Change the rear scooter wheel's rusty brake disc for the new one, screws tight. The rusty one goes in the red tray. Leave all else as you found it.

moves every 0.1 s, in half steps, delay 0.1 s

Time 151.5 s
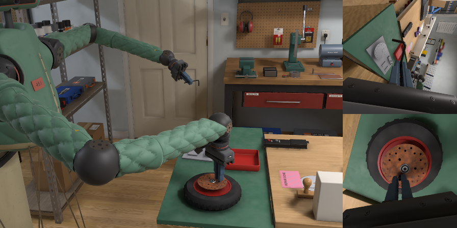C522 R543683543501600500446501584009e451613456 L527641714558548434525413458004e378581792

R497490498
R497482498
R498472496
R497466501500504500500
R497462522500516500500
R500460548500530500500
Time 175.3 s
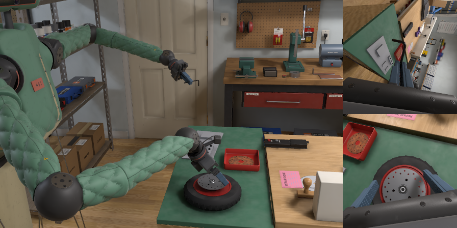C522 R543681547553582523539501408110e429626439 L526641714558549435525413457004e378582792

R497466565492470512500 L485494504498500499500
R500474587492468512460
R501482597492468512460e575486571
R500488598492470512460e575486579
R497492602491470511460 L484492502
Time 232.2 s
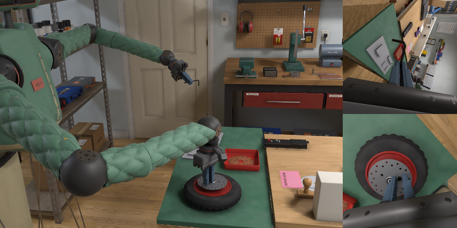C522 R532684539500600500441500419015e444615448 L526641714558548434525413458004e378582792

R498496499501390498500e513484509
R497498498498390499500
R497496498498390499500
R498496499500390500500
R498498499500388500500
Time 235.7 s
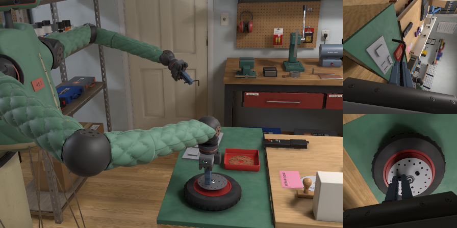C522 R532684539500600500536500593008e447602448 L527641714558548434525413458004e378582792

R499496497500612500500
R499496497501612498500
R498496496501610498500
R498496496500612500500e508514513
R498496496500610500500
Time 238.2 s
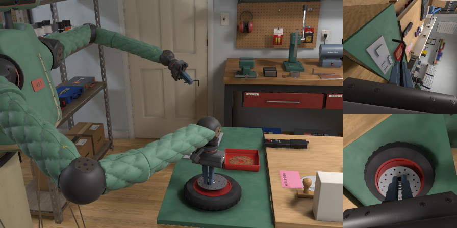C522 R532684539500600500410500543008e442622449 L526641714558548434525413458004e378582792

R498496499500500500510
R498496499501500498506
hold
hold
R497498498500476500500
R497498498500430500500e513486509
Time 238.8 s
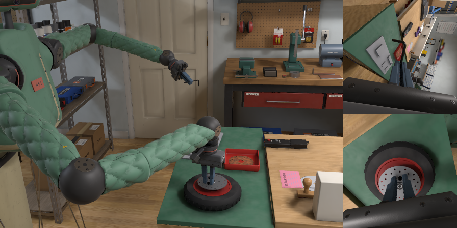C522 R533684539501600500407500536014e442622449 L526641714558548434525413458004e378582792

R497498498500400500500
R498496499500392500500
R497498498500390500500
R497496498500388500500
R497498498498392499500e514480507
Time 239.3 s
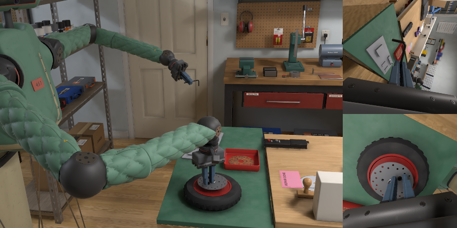C522 R532684539500600500414500449014e443618449 L527641714558548434525413458004e378582792

R498498499501392498500
R498496499500390500500
R497498498500390500500
R498496499500388500500
R499496497500388500500
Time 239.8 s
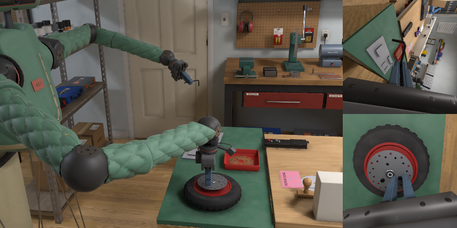C522 R532684539500600500510500401014e445612448 L527641714558548434525413458004e378582792

R498498499501388498500e512482508
R497498498501390498500
R497496498500390500500
R497498498500388500500
R498498499500388500500
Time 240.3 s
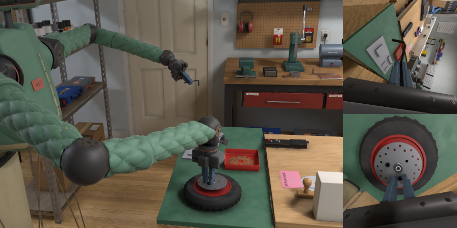C522 R532684539500600500591500459014e446607448 L526641714558548434525413458004e378582792

R499496497500390500500
R498496499500390500500
R497496498500388500500e512488511
R497498498500388500500
R498496499501390498500
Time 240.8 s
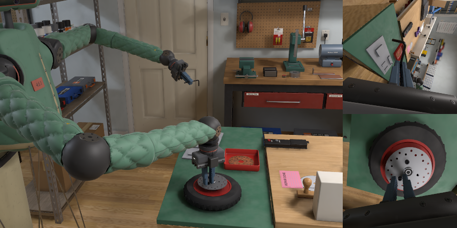C522 R532684539500600500586500550014e447604448 L527641714558548434525413458004e378582792

R497498498500392500500
R497496498500388500500e512486511
R498498499500388500500
R498498499500390500500
R498496499500392500500
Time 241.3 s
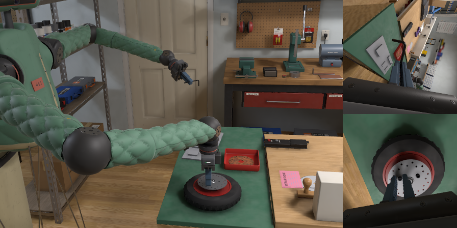C522 R532684539500600500490500600014e448600448 L527641714558548434525413458004e378582792

R497496498500390500500
R497498498500412500500
R497498498501460498500
R498498499501490498500
hold
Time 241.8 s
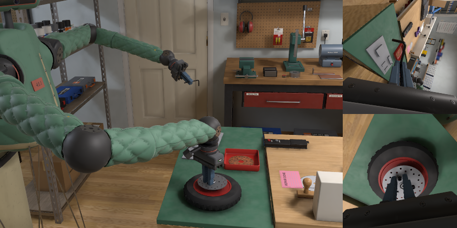C522 R532684539500600501436500577014e448599448 L527641714558548434525413458004e378582792

R498496499500500500485
R497496498
hold
hold
R497498498500526500500
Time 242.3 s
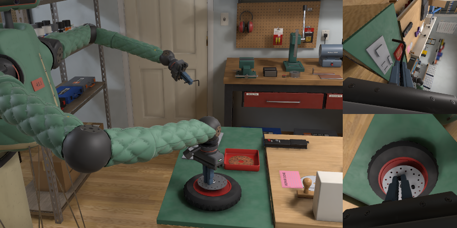C522 R532684539500600501435500576008e448599448 L527641714558548434525413458004e378582792

R497498498500570500500e509504511
R497498498500600500500
R497498498500610500500
R497498498500612500500
R497498498502612501500
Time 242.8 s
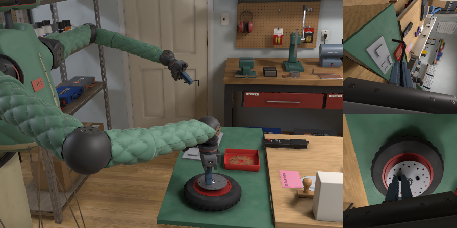C522 R532684539501600500505500600008e448600448 L527641714558548434525413458004e378582792

R497498498502612501500
R497498498500610500500
R497498498500612500500e508512513
R497498498500612500500
R497498498500610500500
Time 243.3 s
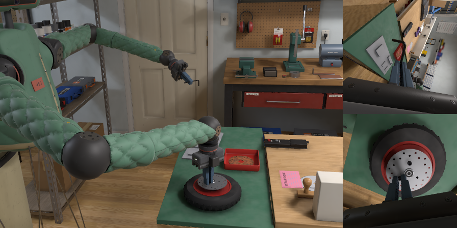C522 R532684539500600500593500536008e447604448 L527640714558548434525413458004e378582792

R497498498500610500500
R497498498502610501500
R497498498503612499500
R497498498500612500500e507514512
R497498498500610500500
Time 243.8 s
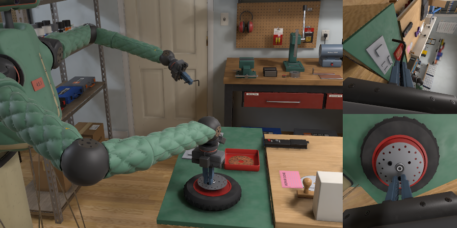C522 R533684539500600501584500445008e446608448 L527641714558548434525413458004e378582792

R497498498500610500500
R497498498500612500500
R497498498500612500500
R497498498502610501500e507520514
R497498498502608501500
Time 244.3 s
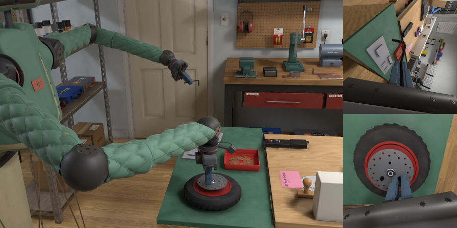C522 R533684539500600500484500401008e444613448 L527641714558548434525413458004e378582792

R497498498500608500500
R497498498500612500500
R497498498502610501500e506518513
R497498498502610501500
R497498498500610500500
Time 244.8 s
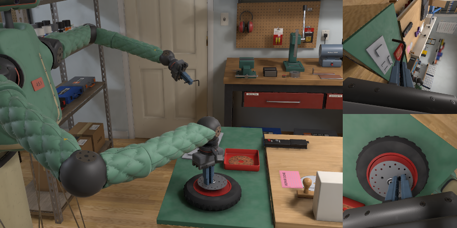C522 R533684539500600501407501463008e443617448 L527641714558548434525413458004e378582792

R497498498500612500500
R497498498502610501500
R497498498502586501500
R497498498500540500500
hold
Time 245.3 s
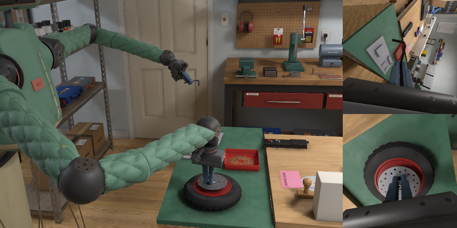C522 R532684539501600501409500542008e442622449 L527641714558548434525413458004e378582792

hold
R497498498500500500510
R497498498500500500507
hold
hold
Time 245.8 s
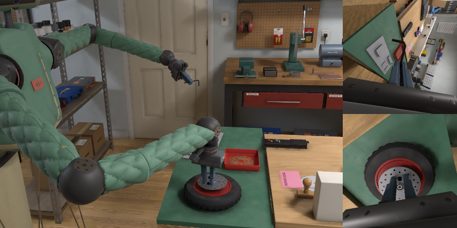C522 R532684539501600500410501543016e442622449 L526641714558548434525413458004e378582792

R498498499500492500500e514494512
R498498499500454500500
R498496499500414500500
R498496499500396500500
R498496499500396500500
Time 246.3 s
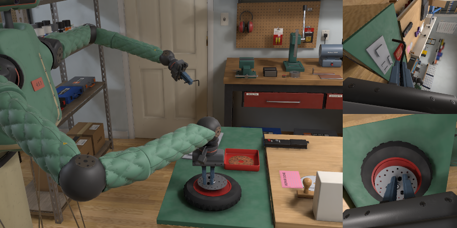C522 R532685539500600500400500501015e443620449 L527641714558548434525413458004e378582792

R498496499500392500500
R497496498500392500500e514480507
R497498498500394500500
R498498499501394498500
R498498499501392498500
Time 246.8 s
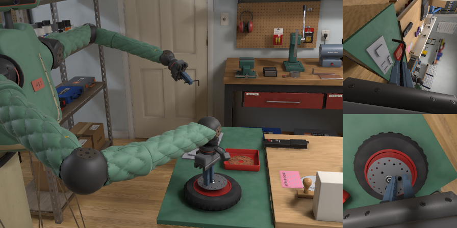C522 R532684539500600500445500416015e444615448 L527641714558548434525413458004e378582792

R498496496500392500500
R498496496500394500500
R498496499500392500500e513482509
R497498498501392498500
R498496499501394498500
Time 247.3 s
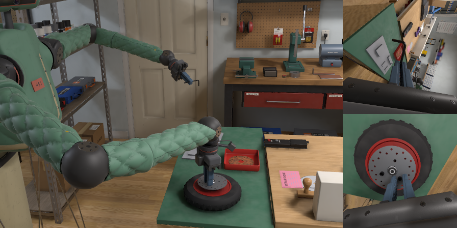C522 R532684539500600500552500414015e445609448 L527641714558548434525413458004e378582792

R497498498500394500500
R498498499498394499500
R498498499498392499500
R498496499500396500500e512486511
R497496498500392500500
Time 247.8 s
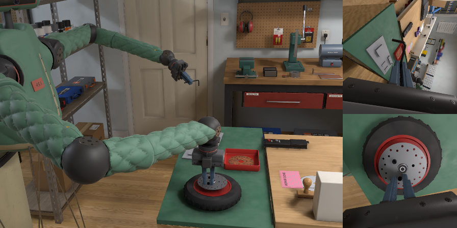C522 R533685539500600500599500488015e446607448 L527641714558548434525413458004e378582792

R497498498500392500500
R497498498500394500500
R498496499500394500500
R498496499500394500500
R498496499500392500500e512486511
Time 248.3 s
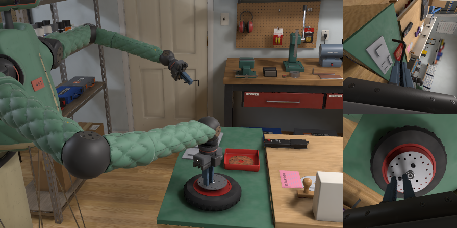C522 R532684539501600500563500578015e447603448 L527641714558548434525413458004e378582792

R497498498500392500500
R497498498500392500500
R498496499500394500500
R499496497500402500500
R497498498500438500500
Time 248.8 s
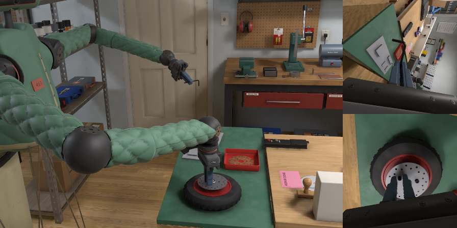C522 R533684539500600500460500591015e448599448 L527641714558548434525413458004e378582792

hold
hold
R498498499500500500485
hold
hold
hold
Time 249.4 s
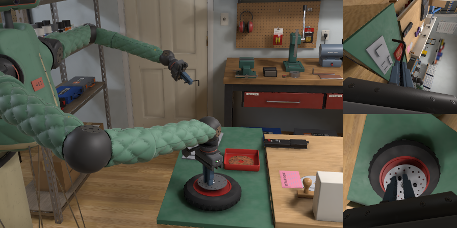C522 R533684539500600500451500587009e448599448 L527641714558548434525413458004e378582792

hold
hold
R497498498500508500500
R497498498500546500500
R497498498500584500500e506508509
R497498498500602500500
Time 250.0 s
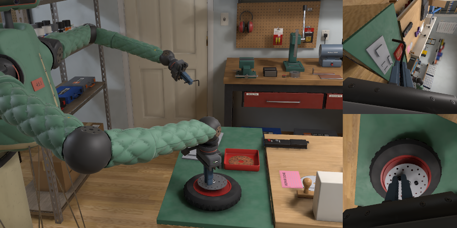C522 R533684539500600500483500598008e448600448 L527641714558548434525413458004e378582792

R497498498500606500500
R497498498500608500500
R497498498500606500500
R497498498501608498500
R497498498503610499500e504512508
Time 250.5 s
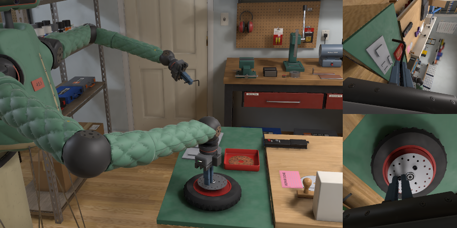C522 R533685539501600500574500568008e447604448 L527641714558548434525413458004e378582792

R497498498502608501500
R497498498500606500500
R497498498500608500500
R497498498502610501500
R497498498500606500500
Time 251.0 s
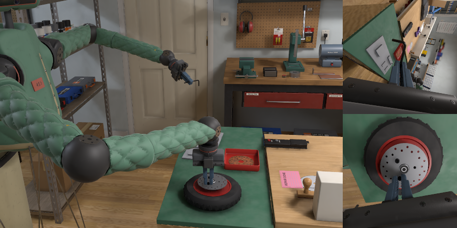C522 R532685539500600500596500473008e446607448 L527641714558548434525413458004e378582792

R497498498500608500500
R497498498500604500500e507514512
R497498498500606500500
R498498499500606500500
R498498499500604500500
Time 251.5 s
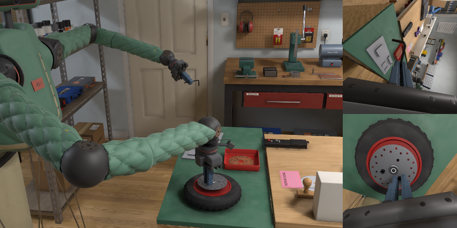C522 R532685539500600500527500404008e445611448 L527641714558548434525413458004e378582792

R498498499500604500500
R497498498500606500500e505514511
R497498498500608500500
R497498498500606500500
R497498498500608500500
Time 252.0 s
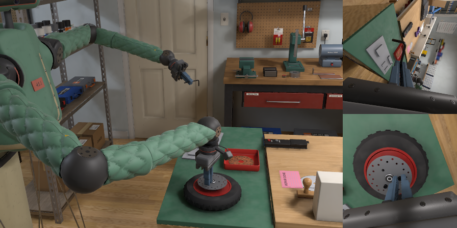C522 R532685539500600500434500425008e444615448 L527641714558548434525413458004e378582792

R497498498500608500500
R498498496500606500500
R498498496500608500500e504520512
R497498498500608500500
R498498499500600500500
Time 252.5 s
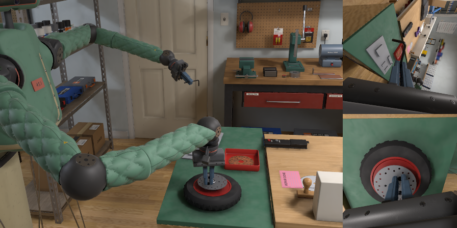C522 R533685539500600500400500507009e443619449 L527641714558548434525413458004e378582792

R497498501500560500500
R498498499501520498500
hold
hold
R498498499500500500510
R498498499500500500507
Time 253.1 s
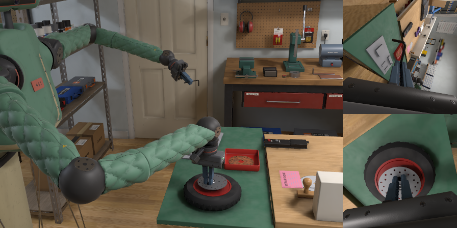C522 R532685539500600500410500543008e442622449 L526641714558548434525413458004e378582792

hold
hold
R497496498
R497488498
R497478501500498500500
R500466514500484500500
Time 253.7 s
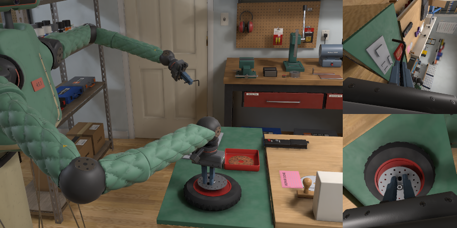C522 R532684539500600500410500543015e442622449 L527641714558548434525413458004e378582792

R502460533500470500500
R503464560500462500500
R504470584500462500500e552488559
R506478595500462500500e556492568
R507486601500460500500e558498579
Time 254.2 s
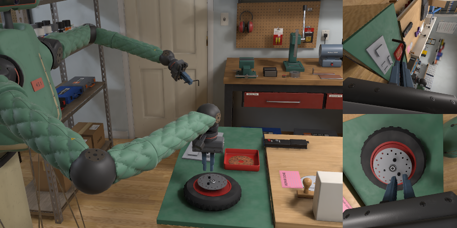C522 R534675552500600500402500518015e450618456 L526641714558548434525413458004e378582792

R506494603500460500500e556500583
R506496600501462498500
R504502599501464498500
R506506600500462500500
R507510601500462500500
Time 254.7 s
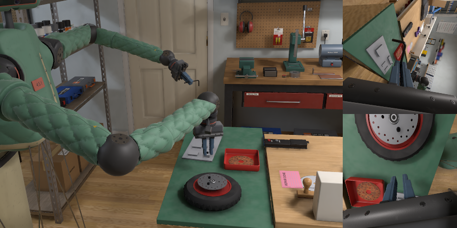C522 R536675580500600500402500481015e463617475 L527641714558548434525413458004e378582792

R507514598501462498500
R505520597501462498500
R505526594500462500500
R505532587500462500500
R504538574501462498500
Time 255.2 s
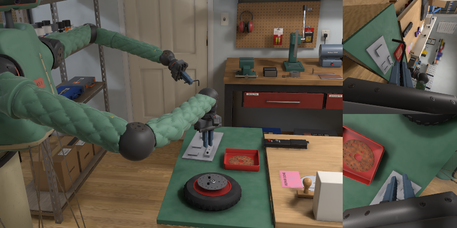C522 R538680608500600500415500447015e472619499 L527641714558548434525413458004e378582792

R502542554501462498500
R501540534501464498500
R499536519501462498500
R498524506501464498500
R498512499500478500500
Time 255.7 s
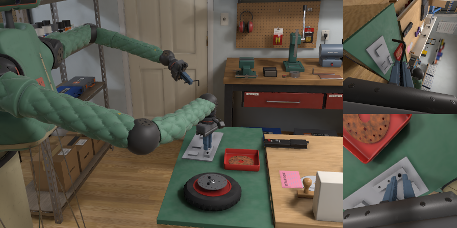C522 R539692622500600500443500418015e474622513 L527641714558548434525413458004e378581792

hold
hold
hold
R497500498
R497506498
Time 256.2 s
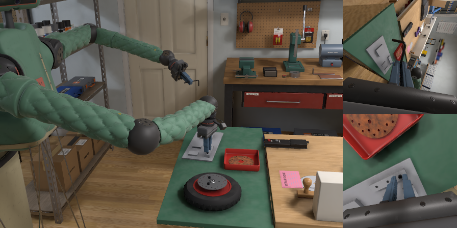C522 R539694622500600500448500415015e474623513 L526641714558548434525413458004e378581792

R497508498
R497506498
R497504498
hold
R498498499
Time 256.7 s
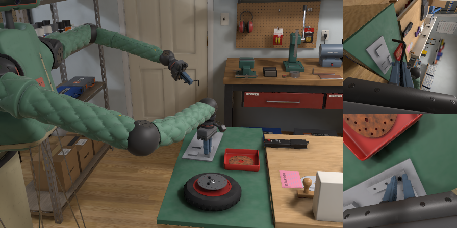C522 R539696622500600500448500415015e474624513 L527641714558548434525413458004e378581792

R498496499501500498485
hold
hold
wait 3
R497488498
R497478498
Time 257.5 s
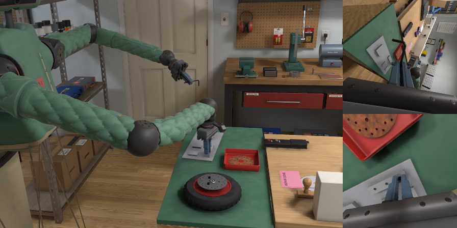C522 R539696622500600500448500415009e474624513 L527641714558548434525413458004e378581792

R499466497
R498458496500498500500
R498448489500484500500
R498446477500470500500
R500444457500464500500
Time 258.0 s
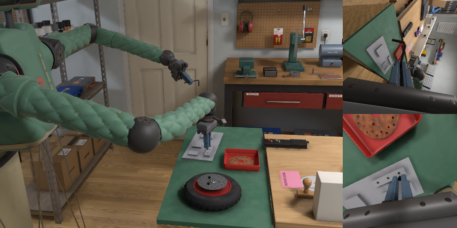C522 R539687621501600500452500412009e475619511 L527641714558548434525413458004e378581792

R500448438499462502500
R501456422499462502500
R500466416500462500500
R503472413500462500500
R501476412500462500500
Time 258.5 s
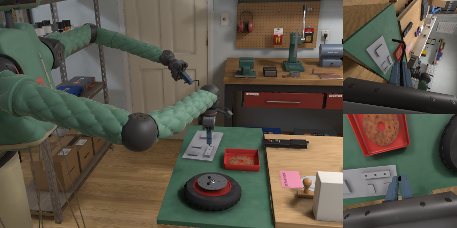C522 R540676604501600500486500401009e473611495 L527641714558548434525413458004e378581792

R502482410500462500500
R501488412500464500500
R502490410500462500500
R501492412500462500500
R501496412499464502500 L482492505
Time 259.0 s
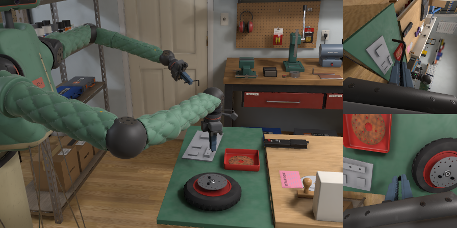C522 R541672580501600500522500403009e466606477 L527641714558548434525413458004e378582792

R502500410499464502500
R502504410500462500500
R500508413500462500500
R500514423500464500500e479496470
R501516433500462500500
